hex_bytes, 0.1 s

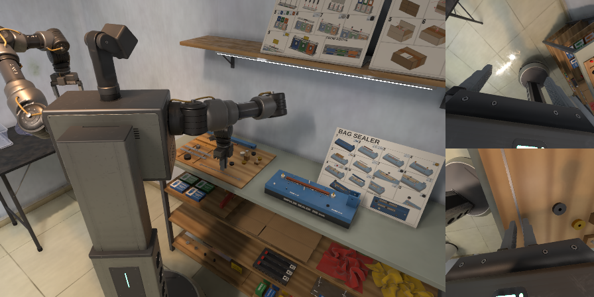R 0 815 1169, 0 100 0, 55 0 83, 14. L -755 506 1330, 0 100 0, 100 0 3, 110. Base. Camera 864, 0 52 86, 100 1 0

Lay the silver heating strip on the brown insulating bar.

80D7FB858800800800DED800800800800800800000800800800
